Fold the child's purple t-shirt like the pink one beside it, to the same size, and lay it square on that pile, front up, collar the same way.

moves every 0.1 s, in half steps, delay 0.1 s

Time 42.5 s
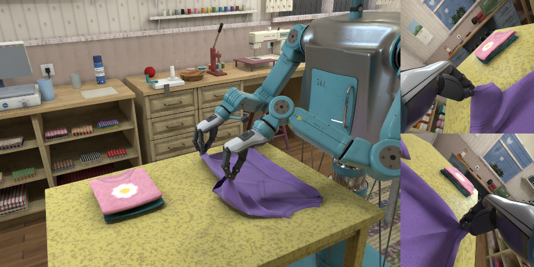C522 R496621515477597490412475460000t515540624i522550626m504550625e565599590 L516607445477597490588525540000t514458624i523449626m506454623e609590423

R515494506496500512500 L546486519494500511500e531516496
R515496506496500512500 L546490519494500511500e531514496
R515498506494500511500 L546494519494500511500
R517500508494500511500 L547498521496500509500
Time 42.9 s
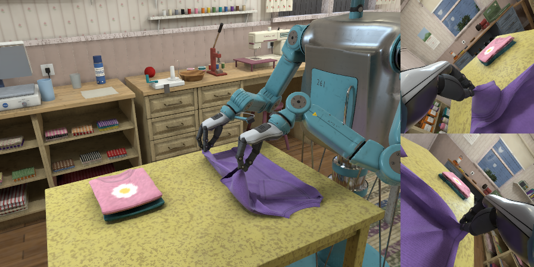C522 R499620516469594486414466461000t515540624i522550626m504550625e571600594 L526604449469594486586534539000t514458624i523449626m506454623e615593422

R517502508496500512500 L547502521496500509500
R515502506496500512500 L547506521494500511500
R514502505494500511500 L546508519494500511500
R514502505494500511500 L544512518496500512500
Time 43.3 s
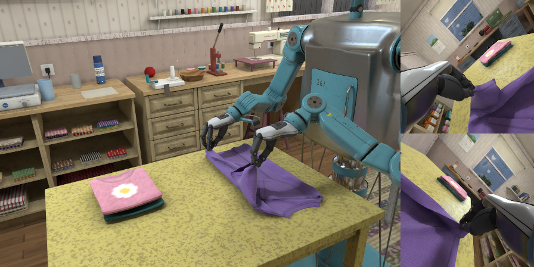C522 R502620518461591483418458462000t515540624i522550626m504550625e577601597 L536604454461591483583542537000t514458624i523449626m506454623e624597422

R515504506496500512500 L541516519496500512500e540508500
R515506506496500512500 L540520517494500511500e538508499
R514508505494500511500 L538522516494500511500e539508502
R512508504494500511500 L535526514494500511500e540506503
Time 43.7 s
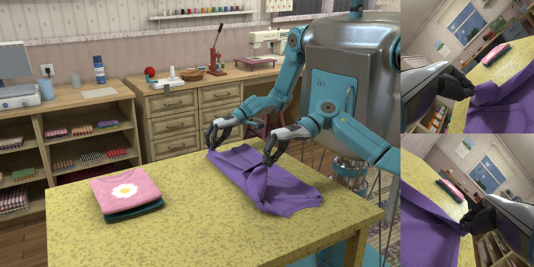C522 R505620519453586479422448464000t514540624i522550626m504550625e586602600 L546607458453586479578552535000t514458624i523449626m506454623e635599423

R511508506494502511500 L532526514494500511500e538504503
R509510504496502512500 L529530512494500511500
R508510503496500512500 L524532511494500511500
R508510503494500511500 L521532508497500510500
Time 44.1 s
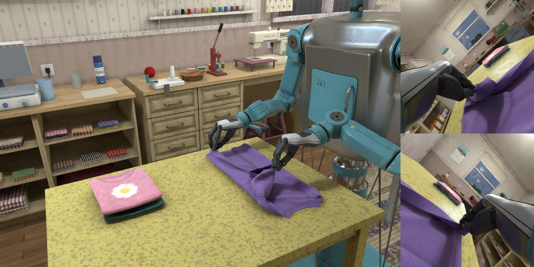C522 R507622520446580476427441467000t514540624i522550626m504550625e594603599 L552613461446580475573560533000t514458624i523449626m506454623e643600424

R508510503496500509500e525502496 L518530509498500509500
R504510501e514500498 L512530507498500506500
R502510501 L506528505
R502508501 L504522501
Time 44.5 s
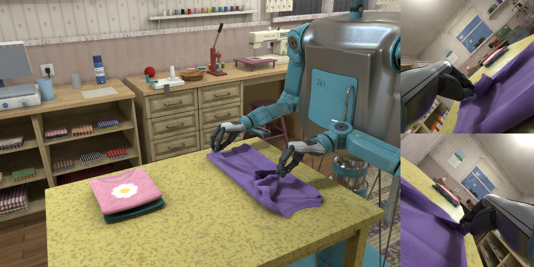C522 R508624520442577474430436468000t514540624i522550626m504550625e598603599 L555619463441577474570564532000t514458624i523449626m506454623e646601425

R502506501 L504518501
R500504500 L502514501
L499510502
R500502500 L500506500
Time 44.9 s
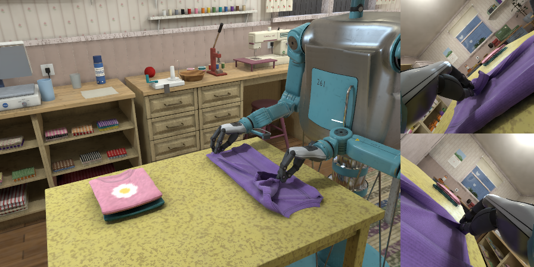C522 R508625521442577474430436468000t514540624i522550626m504550625e599603598 L556623463441576474570564532000t514458624i523449626m506454623e647601425

L500502500
hold
hold
hold
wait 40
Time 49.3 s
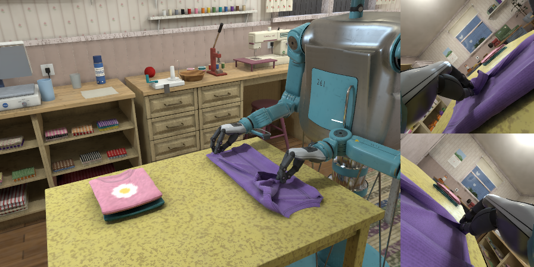C522 R508625521442577474430436468000t514540624i522550626m504550625e599603598 L556623463441577474570564532000t514457624i523449626m506455622e647601425

hold
hold
hold
hold
hold
hold
hold
Lm499504498
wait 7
L503500502
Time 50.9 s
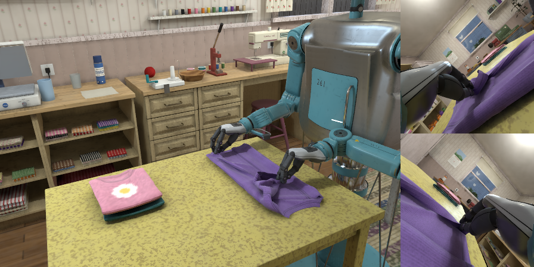C522 R508625521442577474430436468000t514540624i522550626m504550625e599603598 L556623463441577474570564532000t514457624i523449626m504456622e647601425

L506502505499498502500
L508502506
L510502507499500502500
L511502508499500502500
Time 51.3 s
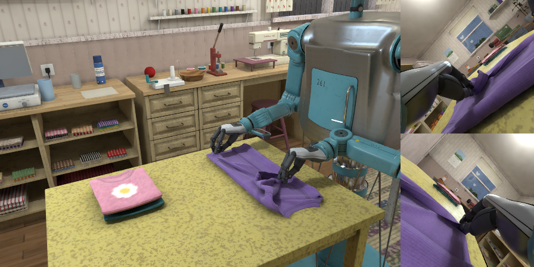C522 R508625521442577474430436468000t514540624i522550626m504550625e599603598 L557624464441576473569565531000t514457624i523449626m504456622e648601426

L511504508498500503500
L508504506
L506502505e497502500
hold
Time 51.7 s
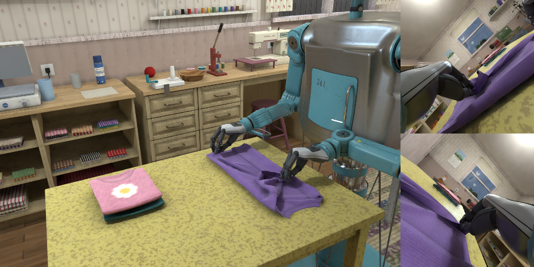C522 R508625521442577474430436468000t514540624i522550626m504550625e599603598 L559624465440575472568567531000t514457624i523449626m504456622e649602427

hold
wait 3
R500498500t504529486i497481490 Lt504473486i496522489
Rt503517492i498492496m500499498 L500498500500500503500t503485493i497512495m500495501
R500496500t501497498i499508499m500512500 L502494501t502506499i499494499m499486502
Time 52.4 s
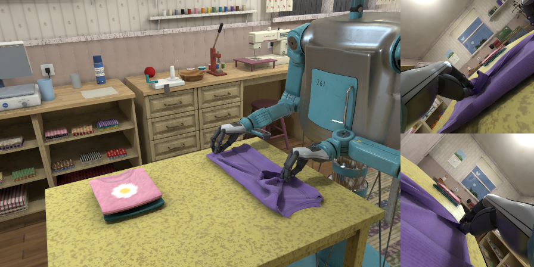C522 R508625521442577474430436468000t514540624i522550626m504550625e599604598 L559624466440575472568567531000t514457624i523448626m504456622e649602427

R502496501t501484501i500517500m500514501 L502494501500500500500t502516500i499484500m499481503
R503494502t501481501i500518500m500518501 L502494501t502521501i499482499m499480503
R504494501m500511500 L502494501m501487501
R504494501t500494500i500505500m500505500 L504492501t500507501i500495500
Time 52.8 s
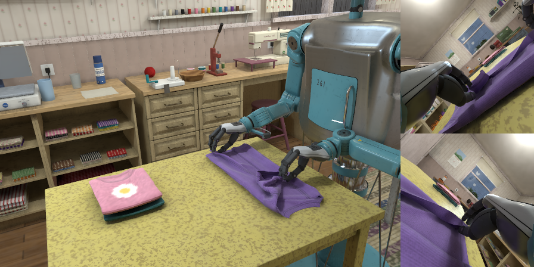C522 R509624521442577474430436468027t515526624i521568626m504568625e599603599 L560623466439574472567567531025t516473624i521433625m503434625e649602427

R506494502t500499500 L504492501
R509492504i500499500 L507492500500504500500t500499500
R509490504t500501500 L510492497500508500500
R511488506 L512490494500512500500
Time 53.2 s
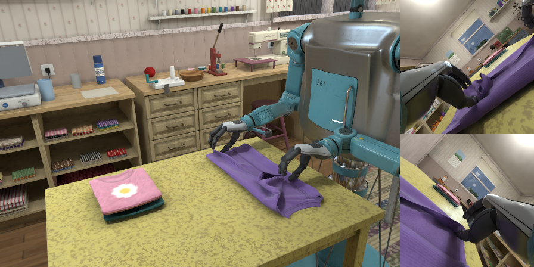C522 R510623521442577474430436468032t515523624i521570626m504570625e600603600 L561621466439574473568567530032t516477625i521430626m504430625e650601426

R514486505 L515488494500514500500
R516484505 L516484492500516500500
R518482506 L516482489500516500500
R517482508 L517482488500520500500
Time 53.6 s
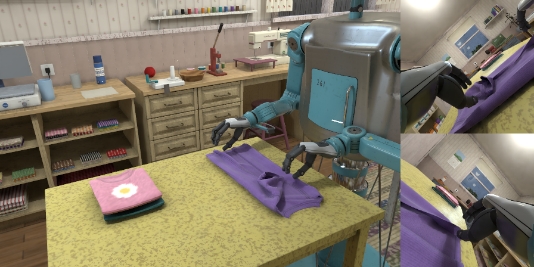C522 R514619523442577474430436468031t515524624i521570626m504570625e602602602 L564618465436574480571567522031t515476624i521430626m504430625e654595417

R515480506 L515480486500522500500
R512476504 L514478485500520500500
R512476504 L510478487500518500500
R508478503 L507480490500516500500
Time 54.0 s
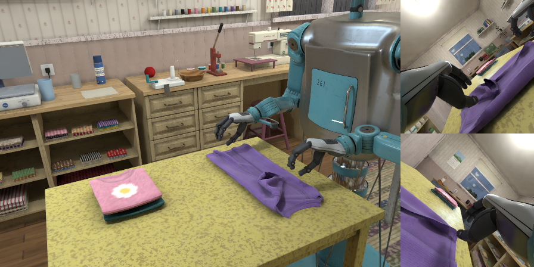C522 R516615524442577474430436468031t515524624i521570626m504570625e603601604 L567614463434574489573567512031t515476624i521430626m504430625e657588409

R503482502 L506484492500510500500e500470473
R502490501
L500498497500502500500
R500500500 L500500500
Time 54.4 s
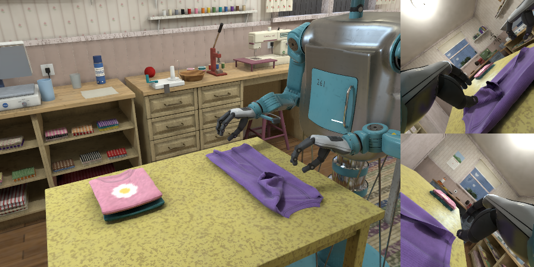C522 R518611525442577474430436468031t515524624i521570626m504570625e603600606 L568611461433574494574567506031t515476624i521430626m504430625e657582403

hold
B499500500
B491500500
B476500500
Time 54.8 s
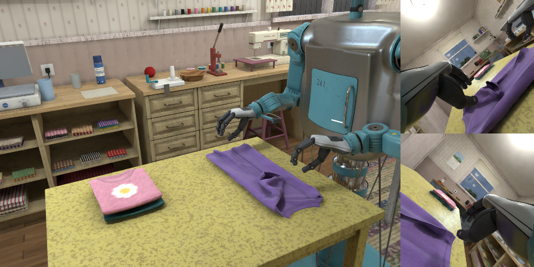C522 R518612525442577474430436468031t515524624i521570626m504570625e603600606 L569611461433574495574567506031t515476624i521430626m504430625e657582403

B461500500
B452500500
B450500500
B455500500
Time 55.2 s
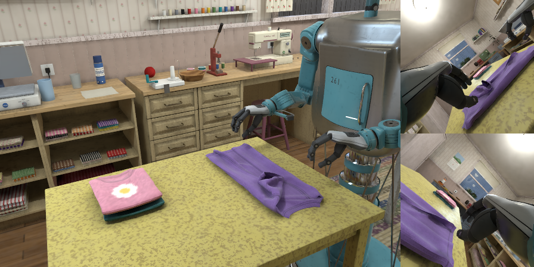C522 R535611532442577474430436468031t515524624i521570626m504570625e617600611 L585611468433574495574567506031t515476624i521430626m504430625e672582409

B467500500
B484500500
L494502498500500500500
hold
